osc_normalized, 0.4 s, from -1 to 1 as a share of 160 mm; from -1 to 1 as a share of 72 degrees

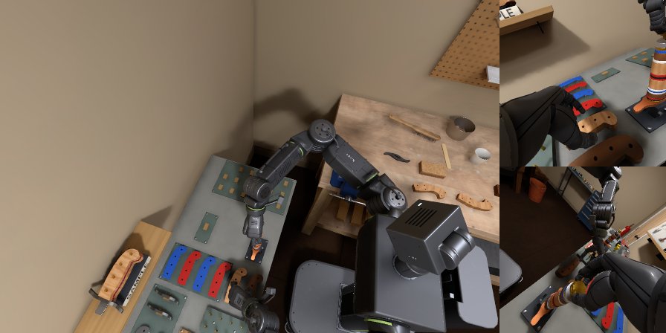R 459 -39 183, -3 -1 -100, -9 100 -1, 19, tips 11 23 105, 21 54 105, 5 56 105, -8 34 48, -18 34 43. L 475 122 83, 0 -40 -92, -99 12 -5, 24, tips 13 -14 104, 13 -64 106, 6 -36 62, -8 -34 55, -18 -33 50. Base. Camera 409 237 1122, 14 -50 -86, -97 -25 -1

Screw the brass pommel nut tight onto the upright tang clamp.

[-0.001, 0.002, -0.004, -0.006, -0.002, -0.223, 0.91, 0.008, 0.000, -0.005, -0.002, -0.001, 0.001, 0.000, -0.008, -0.005, -0.006, 0.004, -0.004, 0.000, 0.000, 0.000, 0.000, 0.000, 0.000, 0.000, 0.000, 0.000, 0.41, 0.000, 0.000, 0.000, 0.000, 0.000, 0.000, 0.000, 0.000, 0.000, 0.000, 0.000, 0.000, 0.000, 0.000, 0.000, 0.000, 0.000, 0.000]
